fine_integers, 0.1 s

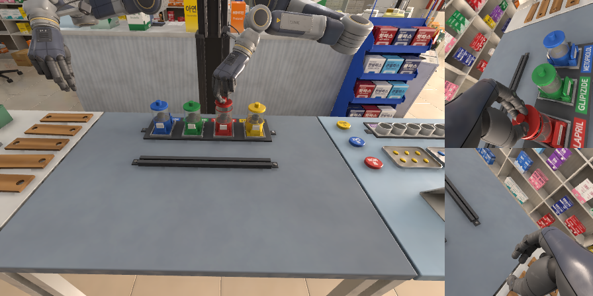R 414 -387 203, 0 0 -100, 94 33 0, 26, tips 14 27 124, 24 67 125, 6 67 125, -10 40 66, -21 39 60. L 354 49 139, 0 0 -100, -70 72 0, 9, tips 15 -35 124, 24 -58 125, 6 -59 125, -10 -42 56, -22 -42 51. Base. Camera 982 36 445, -77 1 -64, 0 100 2
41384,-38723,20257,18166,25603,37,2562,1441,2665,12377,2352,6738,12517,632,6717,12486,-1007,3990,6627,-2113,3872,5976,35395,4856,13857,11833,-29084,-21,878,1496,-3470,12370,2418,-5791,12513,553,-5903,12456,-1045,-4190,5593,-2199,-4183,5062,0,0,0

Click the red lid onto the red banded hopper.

41408,-38730,20242,18169,25608,37,2574,1452,2655,12380,2350,6745,12516,636,6727,12486,-1014,4014,6559,-2085,3863,5971,35600,4883,13814,11832,-29079,-21,0,1716,-5337,11664,2118,-4591,12113,525,-5048,12083,-1068,-4213,5581,-2126,-4102,5123,10,-7,-3
